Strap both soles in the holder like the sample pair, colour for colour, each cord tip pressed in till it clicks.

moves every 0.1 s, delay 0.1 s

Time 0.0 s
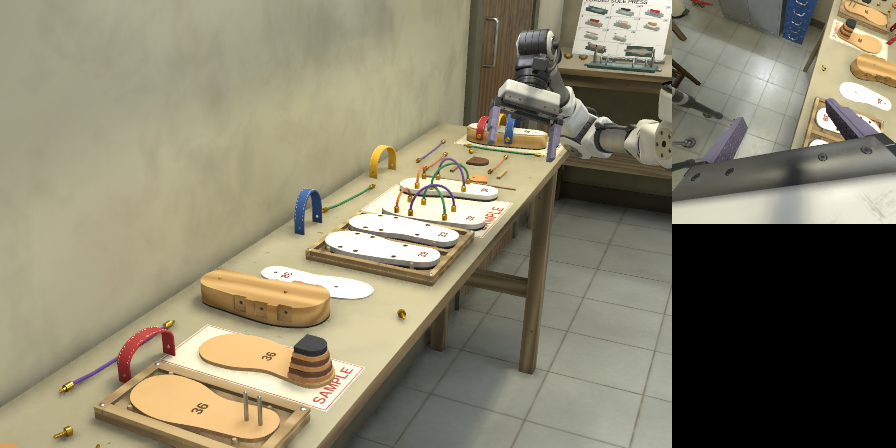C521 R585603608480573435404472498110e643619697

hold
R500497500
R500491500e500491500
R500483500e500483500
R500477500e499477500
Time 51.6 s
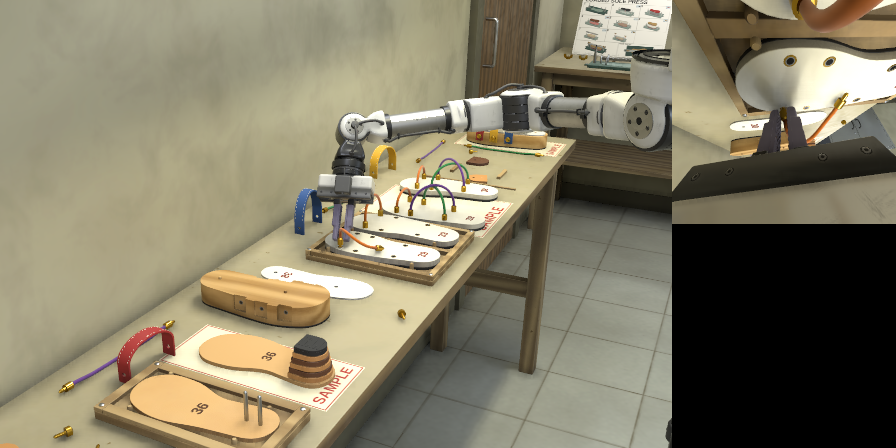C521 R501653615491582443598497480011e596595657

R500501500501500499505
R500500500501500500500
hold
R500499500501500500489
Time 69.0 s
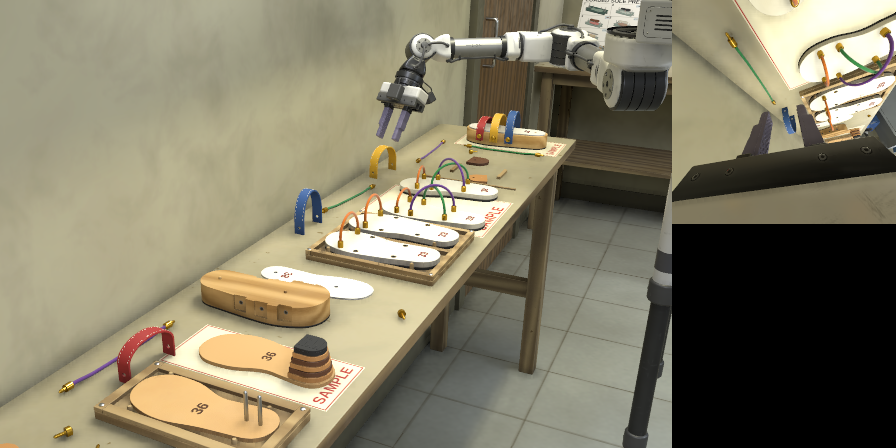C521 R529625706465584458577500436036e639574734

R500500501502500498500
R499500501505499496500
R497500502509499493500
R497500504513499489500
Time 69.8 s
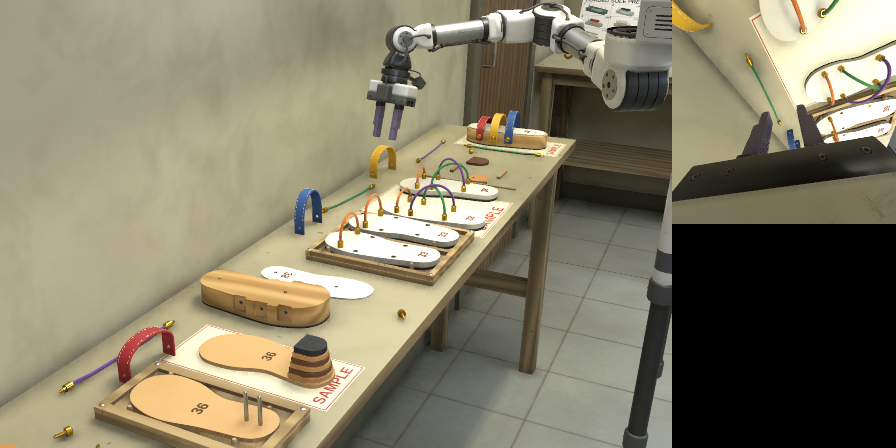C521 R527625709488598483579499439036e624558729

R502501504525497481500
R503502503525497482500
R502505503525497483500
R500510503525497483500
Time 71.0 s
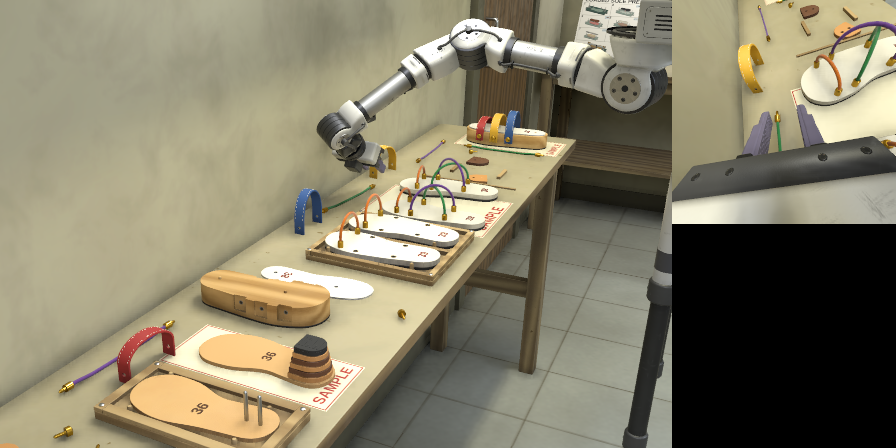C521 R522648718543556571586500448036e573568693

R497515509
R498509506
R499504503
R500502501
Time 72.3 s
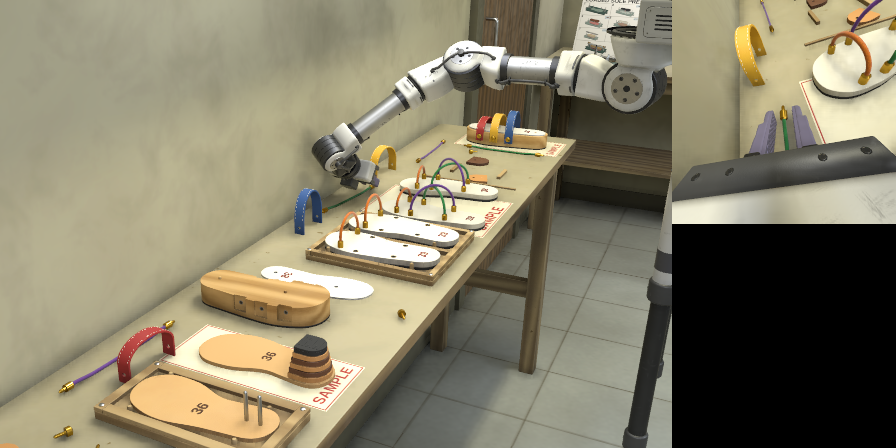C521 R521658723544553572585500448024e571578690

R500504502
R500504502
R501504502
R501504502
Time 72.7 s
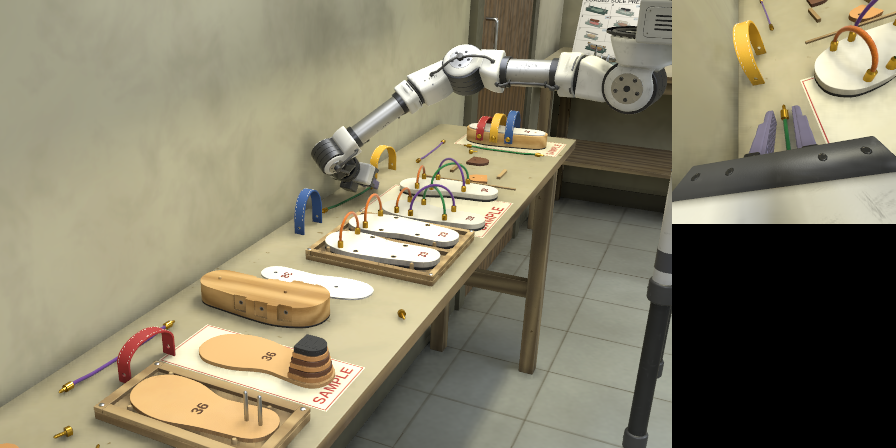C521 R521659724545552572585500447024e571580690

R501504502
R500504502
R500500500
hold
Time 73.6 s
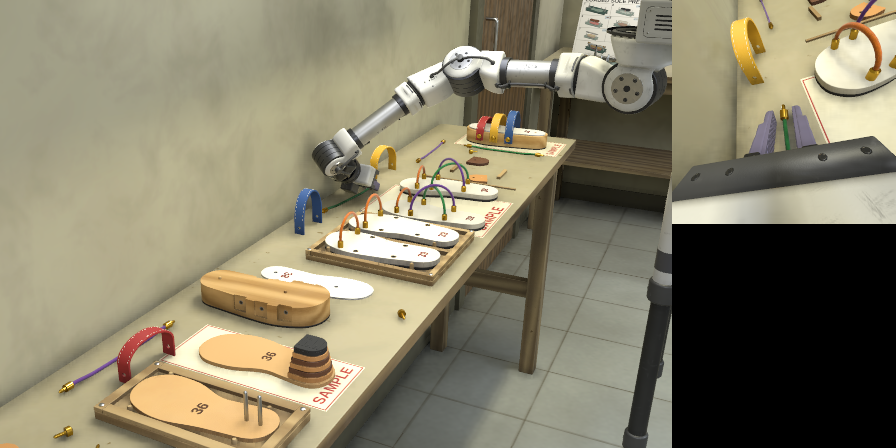C521 R521660724545552572585500447024e571580690

hold
hold
hold
hold
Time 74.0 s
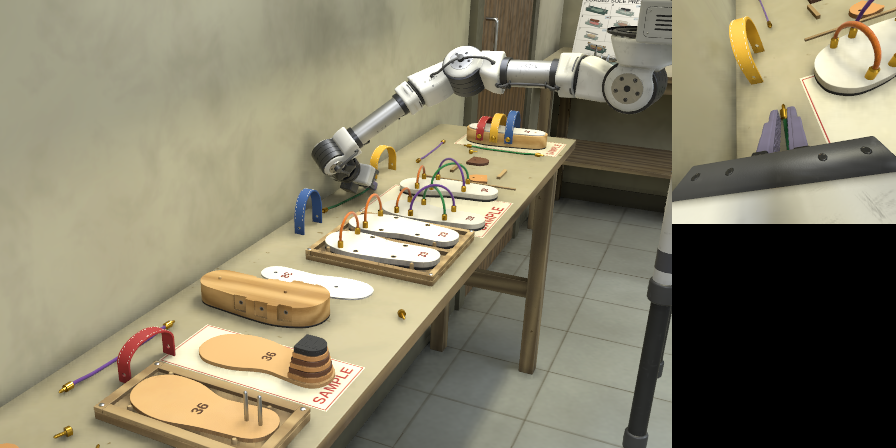C521 R521660724545553571584500446011e571580690

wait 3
R501497499
R501492497
R502484495499500500500
R502478492498499501500
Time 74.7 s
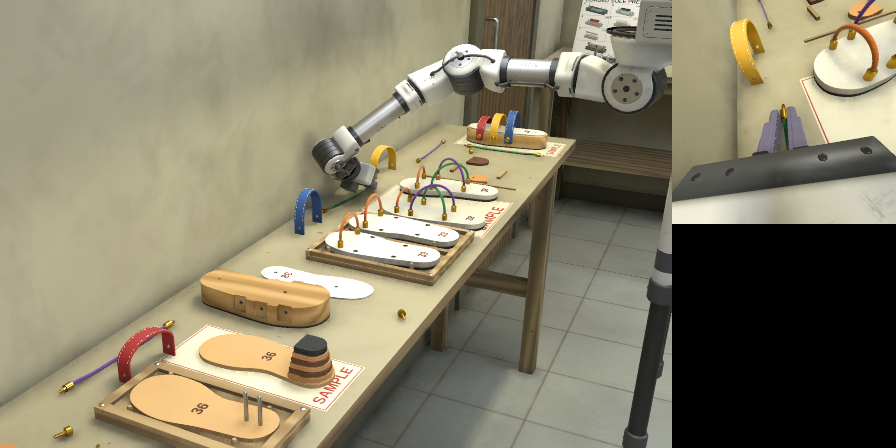C521 R521659724545553572585500447011e571579690

R502471488496497502500
R501466483494495504500
R499459478491493505500
R498454474489491506500
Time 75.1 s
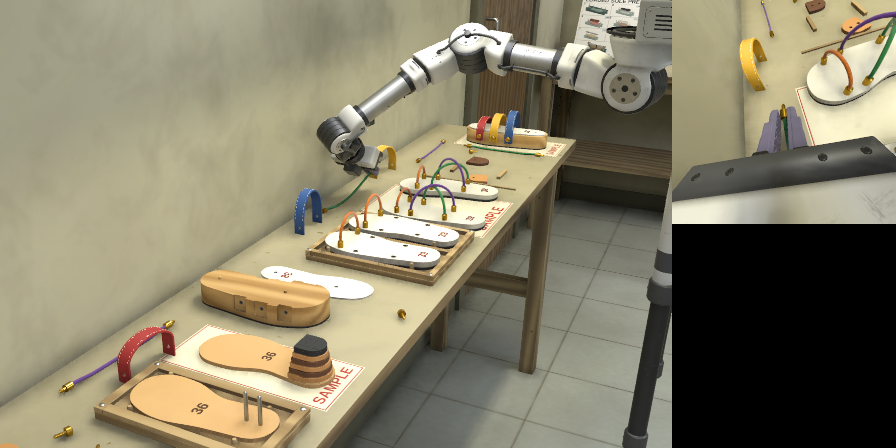C521 R522647718540559570587500451011e575566695

R498451470487488506500
R498449468485485506500
R498448466484482505500e532469518
R499448465484480504500e532487524
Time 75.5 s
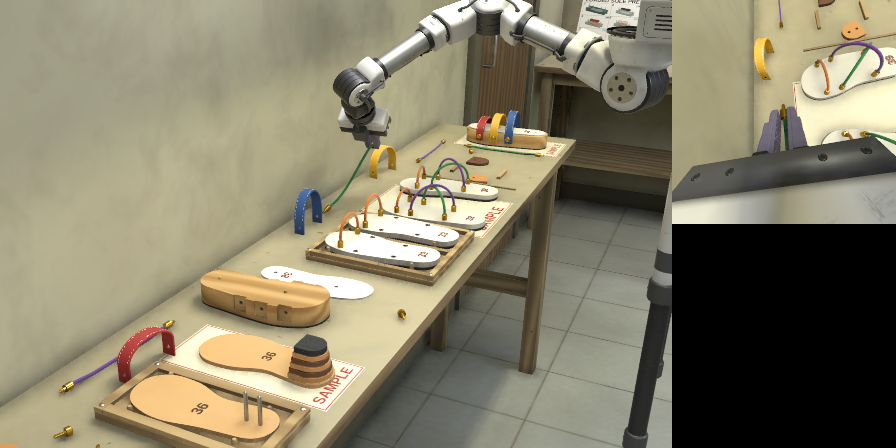C521 R521626706522575563594501467011e585546700

R500450466485478502500e528495522
R502452466486477501500e523497518
R504456465488475500500e518495512
R506462464490474499500
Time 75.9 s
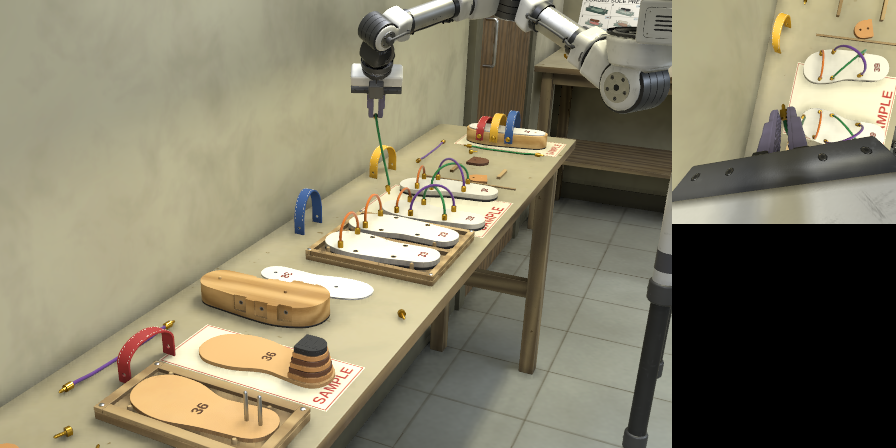C521 R521604691500588547600500499011e598541709

R506470463491473498500
R506477463491472497500
R507485462491471495500
R507491462492470494500
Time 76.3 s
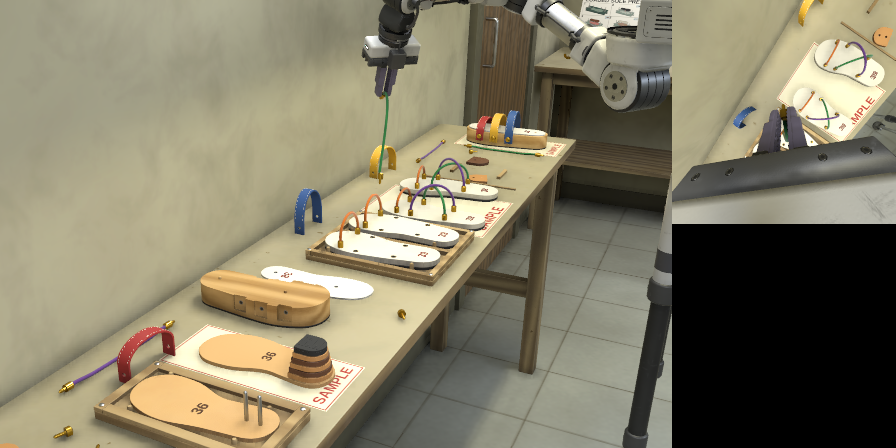C521 R524590674486594531592501539011e603538712

R506497461492470494500
R505500461492470493500
R505502460493470492500
R504502460494469492500
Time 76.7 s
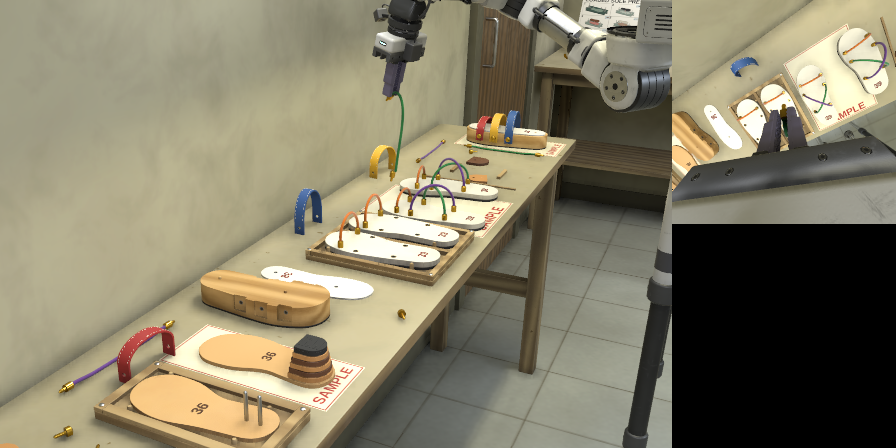C521 R527588657486598513566500575011e600542712

R504503460496469491500
R504503460497470491500e475506481
R503502460498470490500
R503502460498469490500
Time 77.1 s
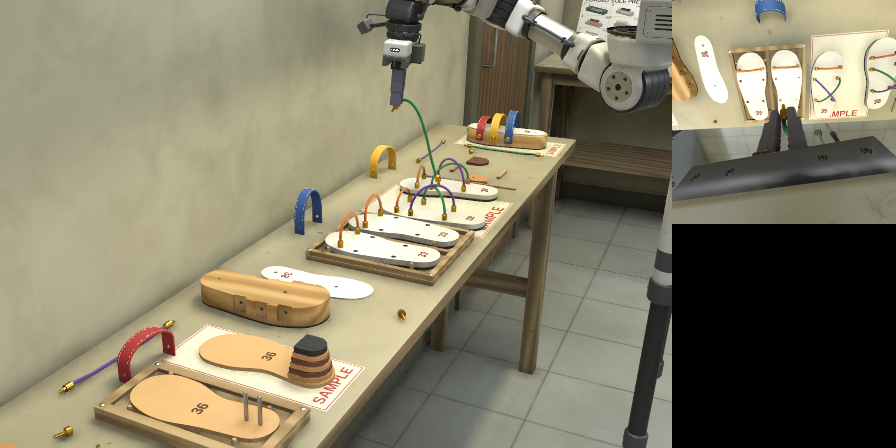C521 R528589640496600501525500597011e590546706

R503502459499469490500
R503503459501470490500
R503505458503470491500
R503507458504470491500e476494453
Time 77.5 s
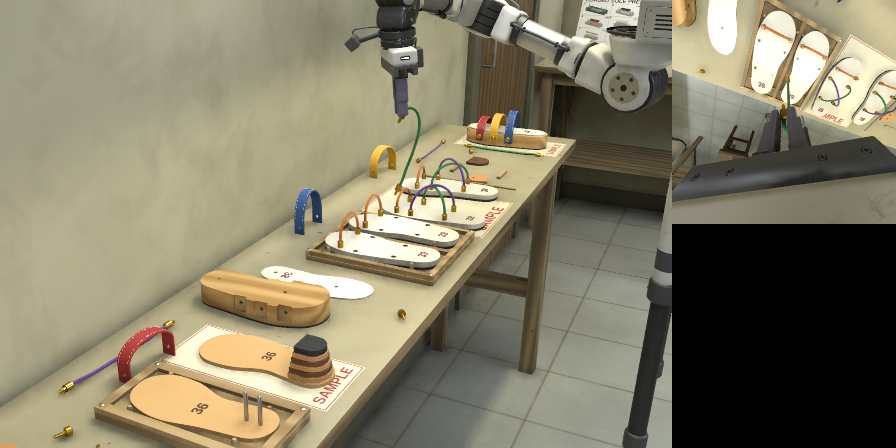C521 R530590622511599502479500598011e577549691

R502509459504471492500e480493452
R502510461504472493500
R502511466505475494500e485502456
R501511471505479495500e491495460
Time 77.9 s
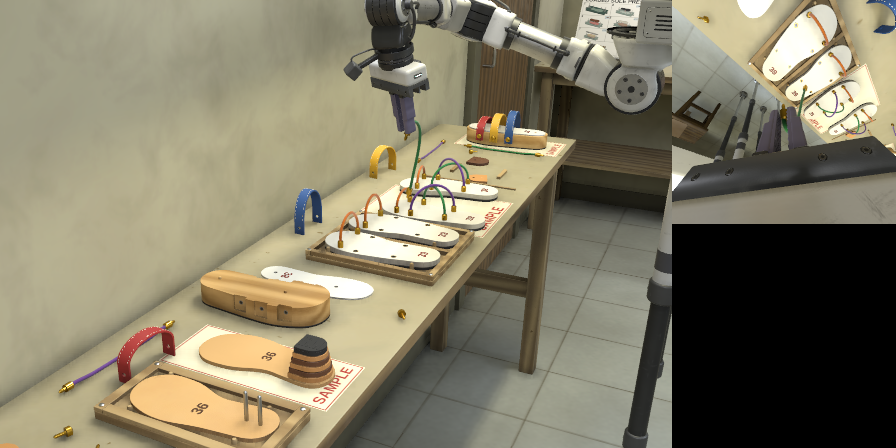C521 R531594604520597515439500579011e568549671

R501509476504484497500e494495467
R502508481503488498500
R501508488502491498500
R500506493501494499500
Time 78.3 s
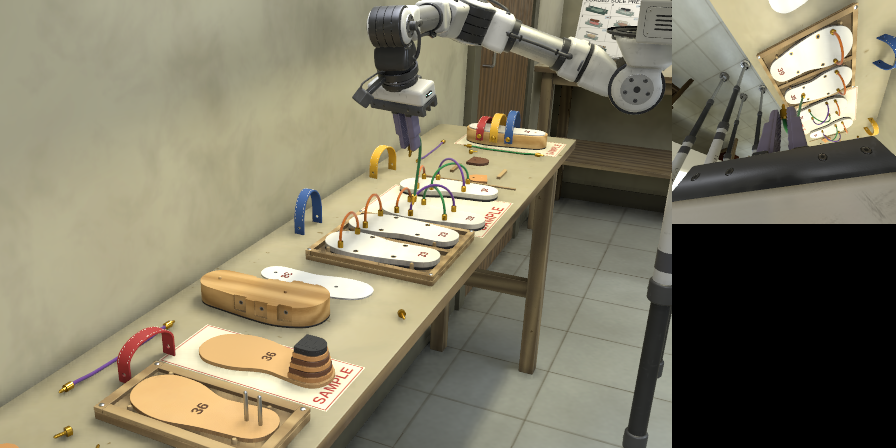C521 R532598593520594527420500560011e564548656

R500502496
hold
R500500500500500500500
hold
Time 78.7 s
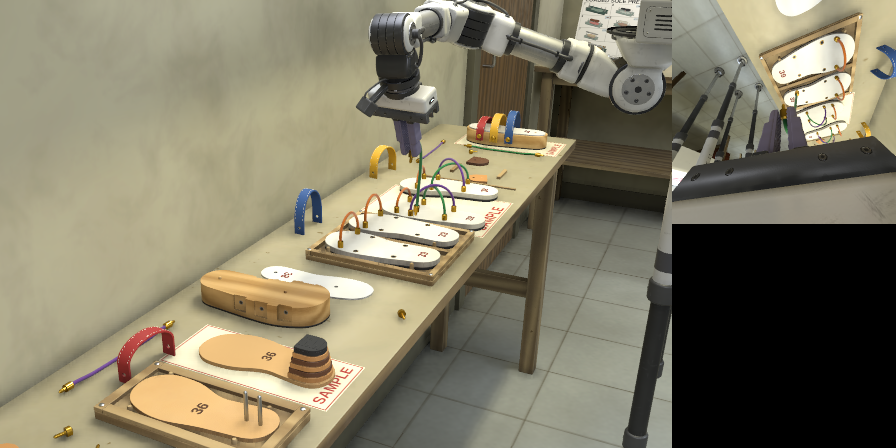C521 R532600591519594529417500556011e564549653

hold
hold
hold
hold
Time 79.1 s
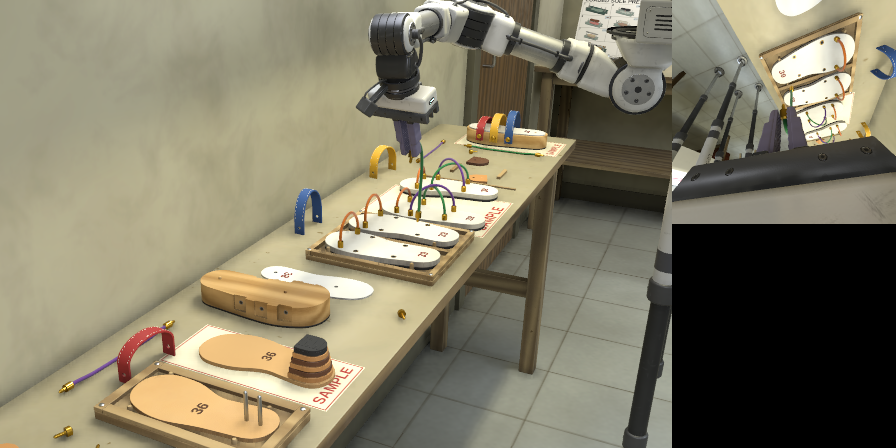C521 R532600591520594529417500556011e564549653

hold
hold
hold
hold
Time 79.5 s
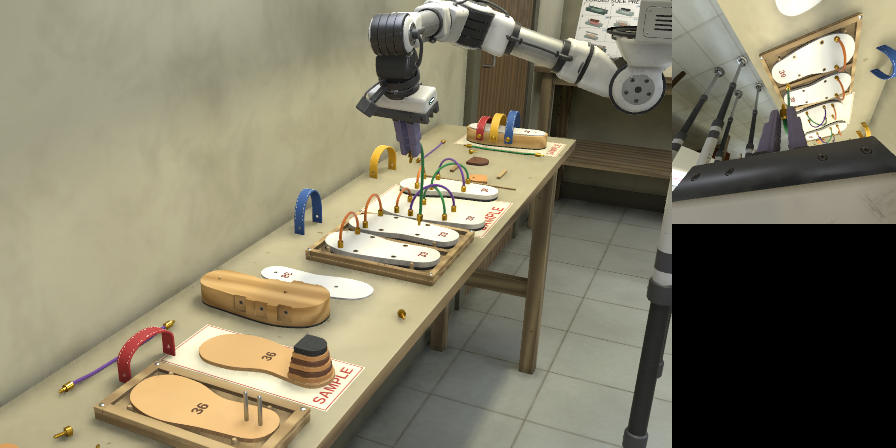C521 R532600591520594529417500556011e564549653

hold
hold
hold
hold
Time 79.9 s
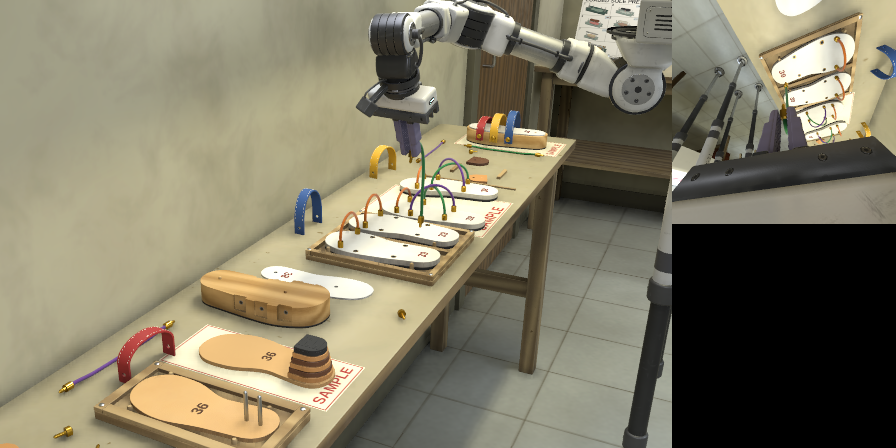C521 R532600591520594529417500556011e564549653

hold
hold
hold
hold
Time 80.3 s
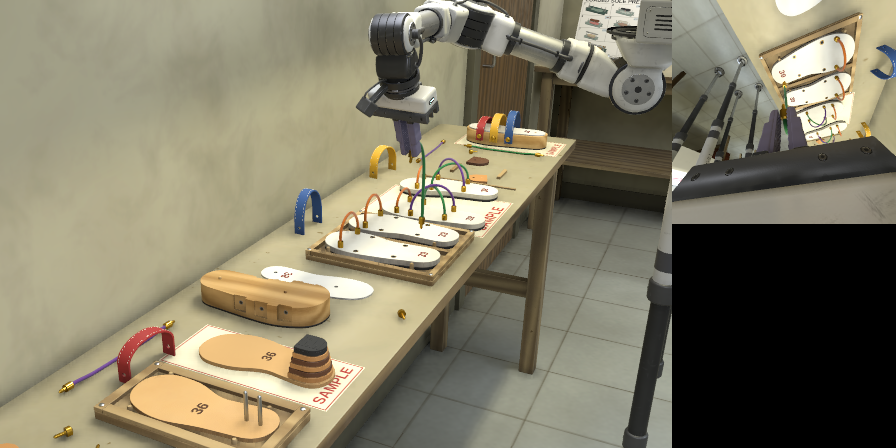C521 R532600591520594529417500556011e564549653

hold
hold
hold
hold
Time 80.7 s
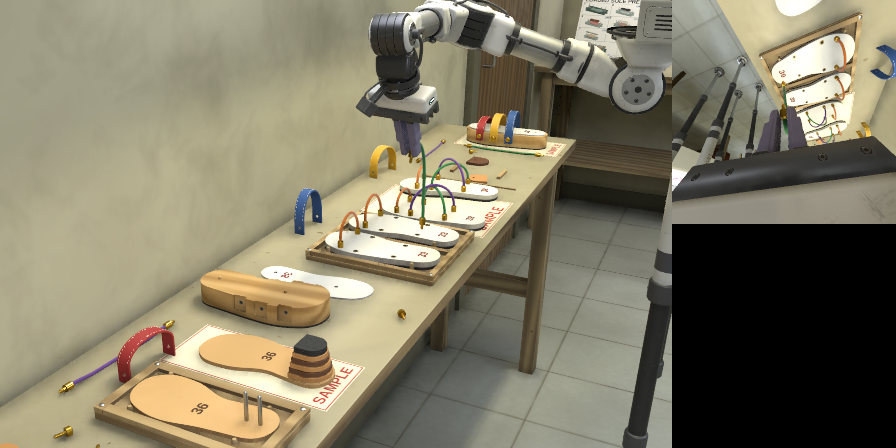C521 R532600591520594529417500556011e564549653

hold
hold
hold
R500501500
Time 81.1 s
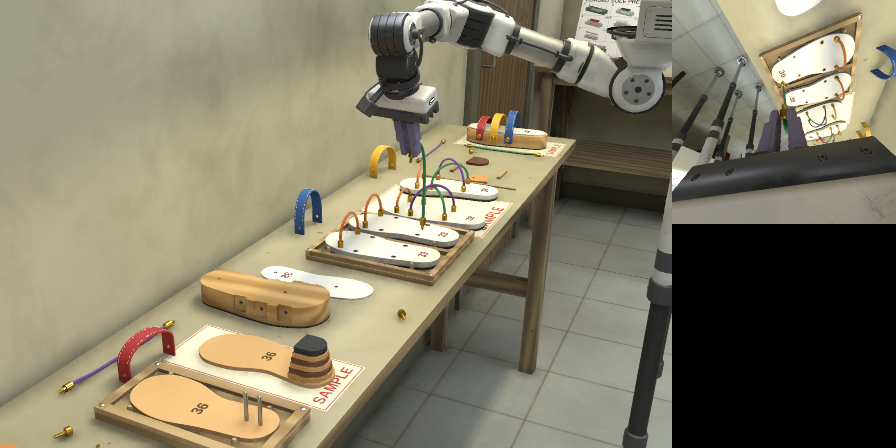C521 R532600591520594529417500556011e564549653

R500503500
R500505500
R500507500
R500510500
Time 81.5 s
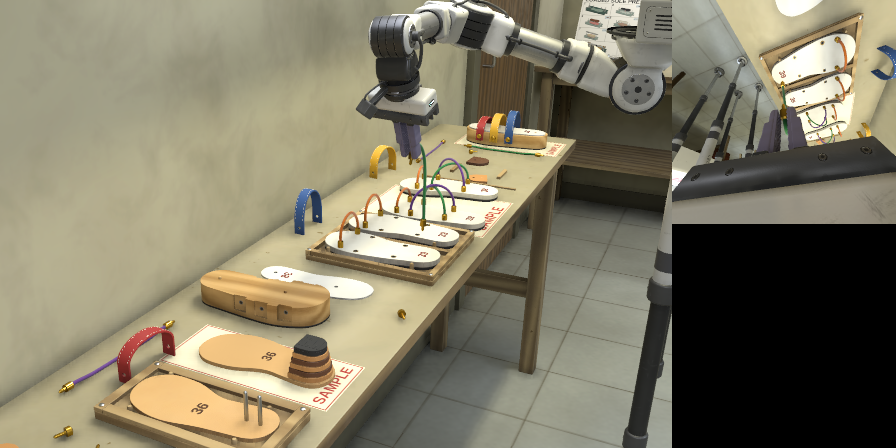C521 R532601591520594529417500556011e564549654

R500512500
R500512500e499502499
R500511500e500498499
R500511500e500497498
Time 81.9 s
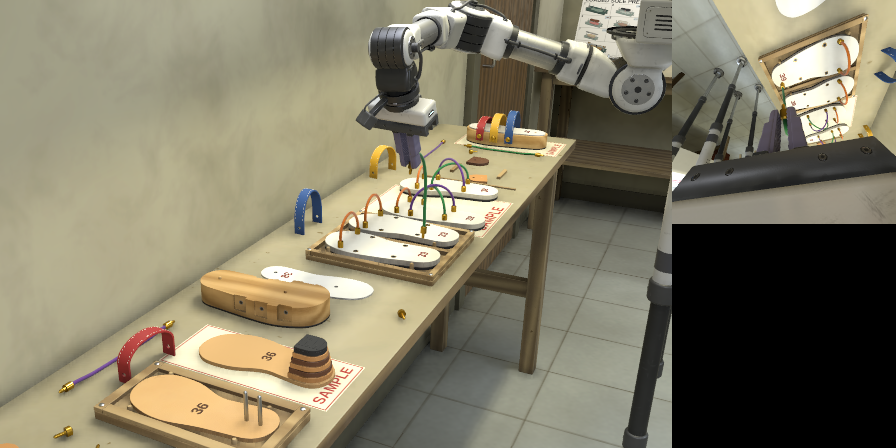C521 R532606591520594529417500556011e563551654

R500512500e500498498
R500512500500500499500e499502498
R500511500
R498513503501499500500
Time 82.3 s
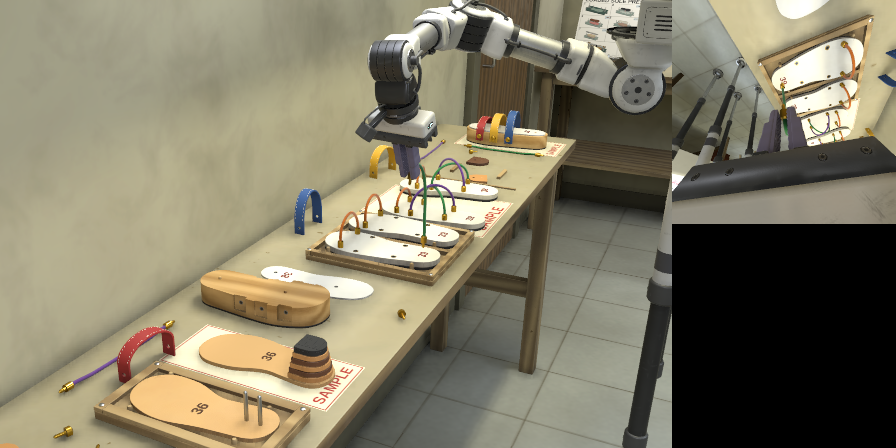C521 R532611591520593529417500556011e563551653

R497515508502499499500
R494517515503500498500
R491519523503500498500
R489522529504500497500
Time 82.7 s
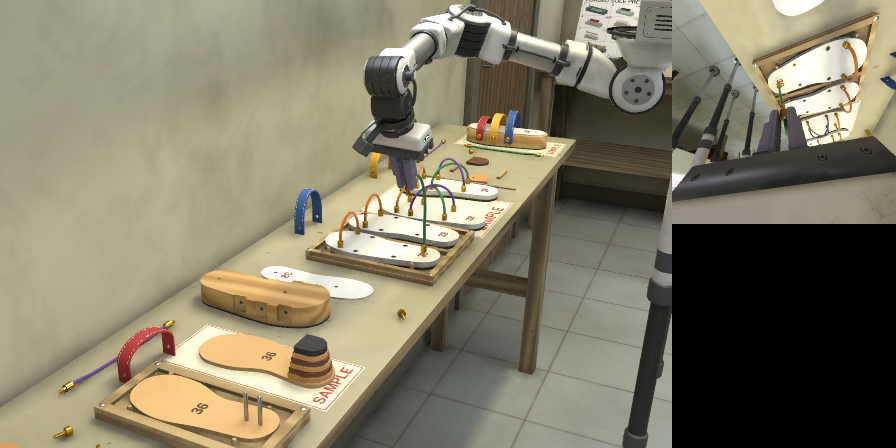C521 R531617595521592532417500555011e562554654

R487524532506500496500e500503504
R486525532506500496500e500501501
R487524530505500497500e499506503
R488525527504500498500
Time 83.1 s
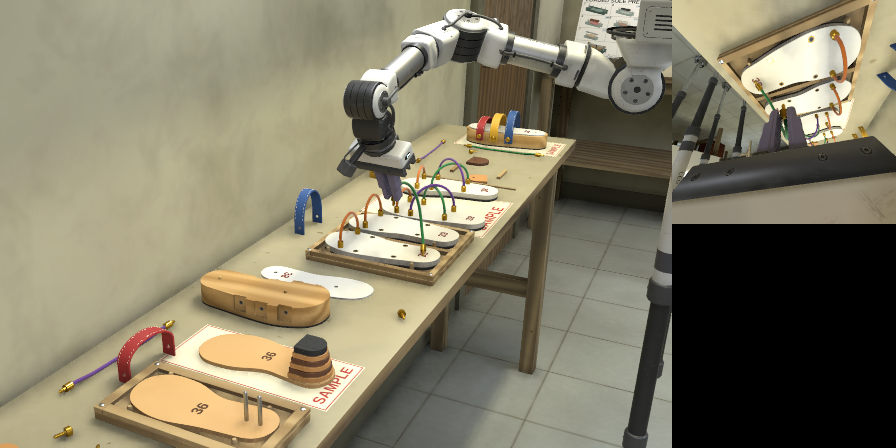C521 R525627608526588539417501555011e562556657

R488525523504500498500
R489525520504500498500
R490525518503500498500
R491523516503500498500
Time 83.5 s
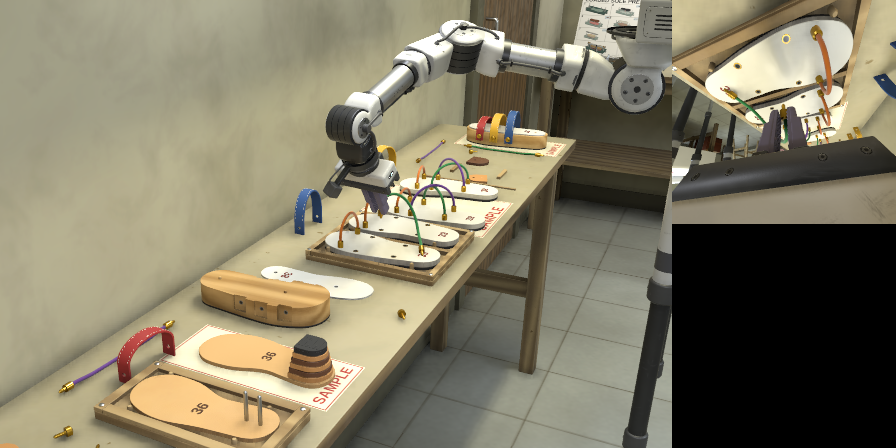C521 R520638619530585544417500555011e561563657

R492519514
R494513510502500499500
R496508507
hold
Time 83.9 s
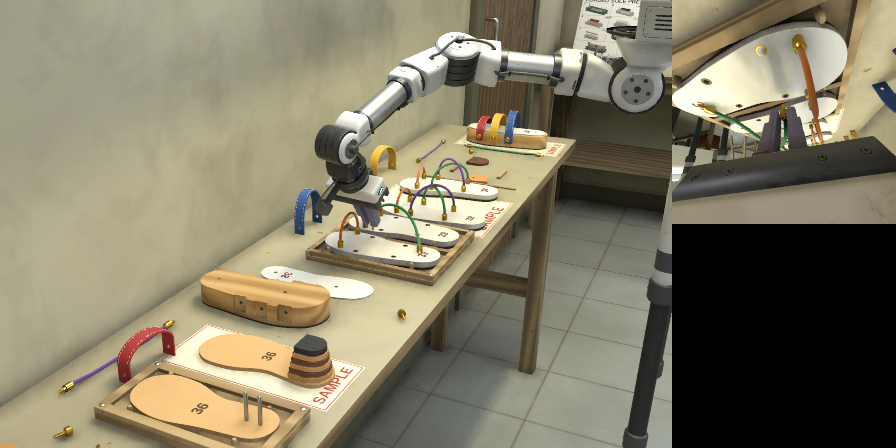C521 R517647625532582547417500556011e560568657

hold
R500500500
hold
hold
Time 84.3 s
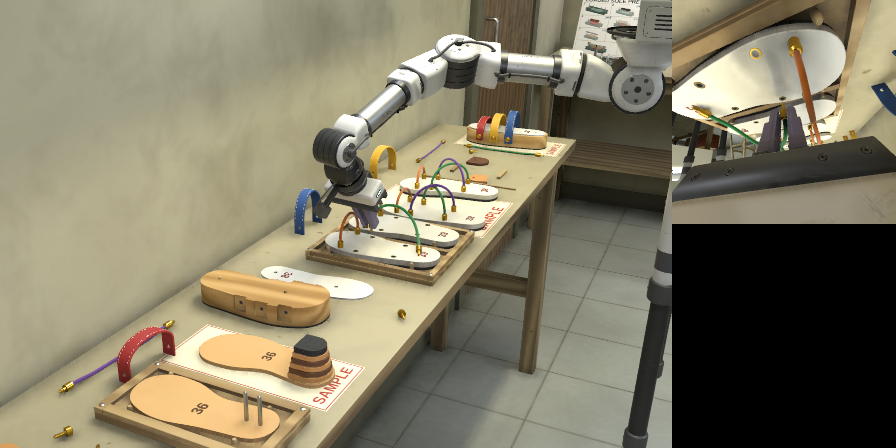C521 R516648625532582548417500555011e560569656

hold
R500504500
R501508501500500501500
R501508501
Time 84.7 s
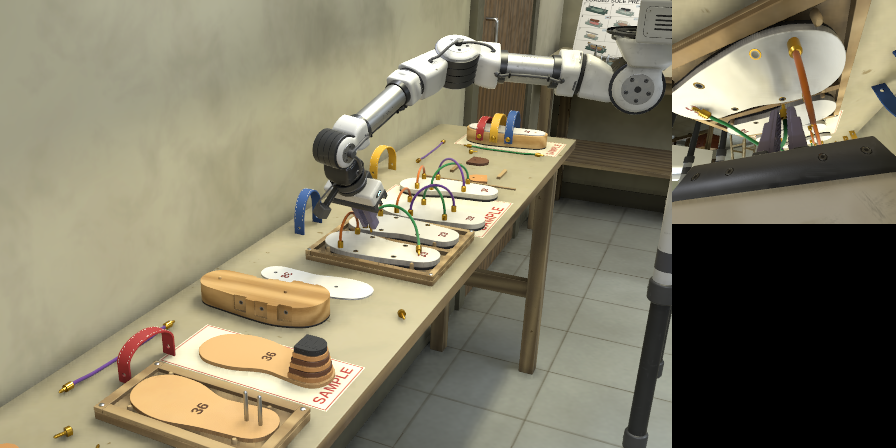C521 R516648625532582548417500555011e560569656

R501506502
R501505502
R500504501
R500503500
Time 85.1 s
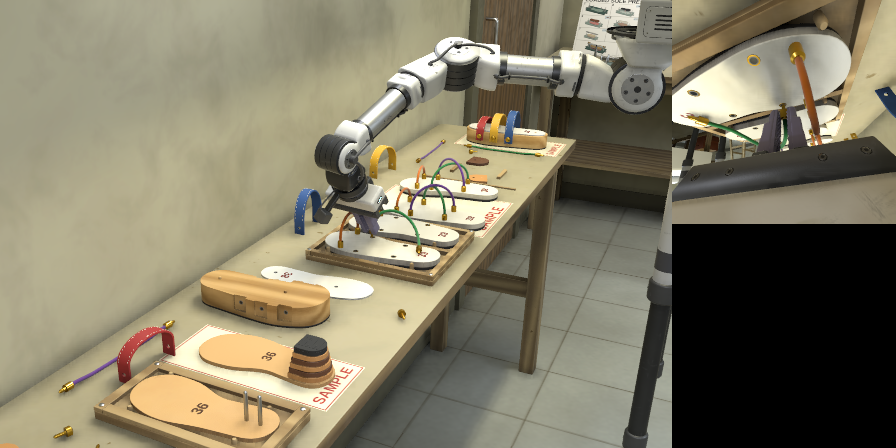C521 R517651626531582548417499555011e560571657

hold
hold
hold
R500504500
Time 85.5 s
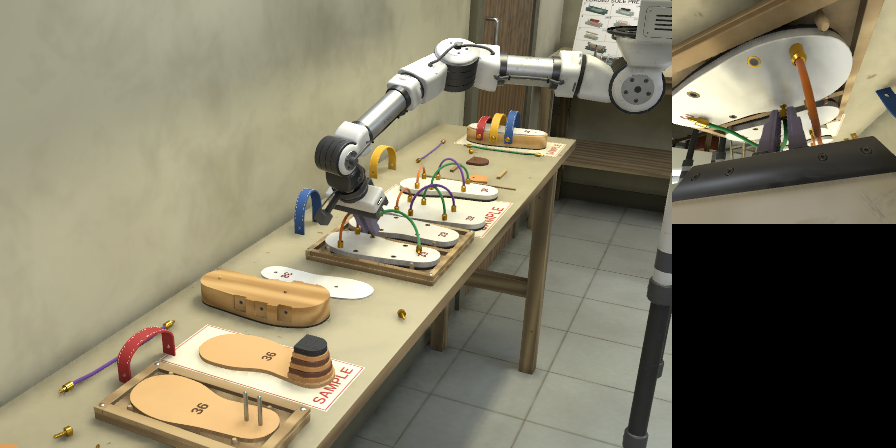C521 R517651626531582548417499555011e560571657

R500507500
R500508500
R500509500
R500510500
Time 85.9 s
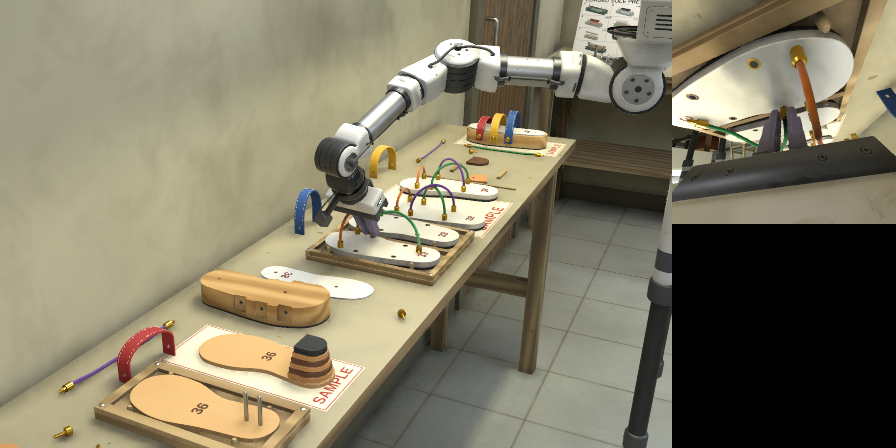C521 R517652626531582548417499556011e559572656

R500510500
hold
hold
R500505500
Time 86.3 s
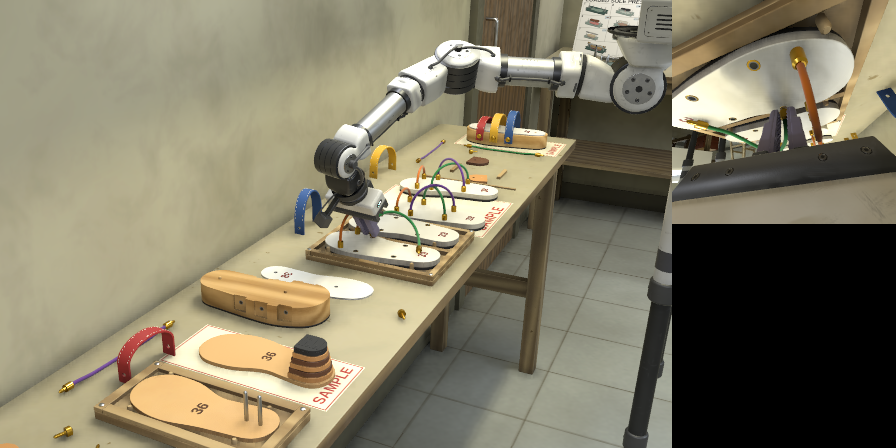C521 R517652626532581549417499556011e559572656

R500501500499500501510
R500500500499500501505
R500499500499500501497
R500498500496500503500
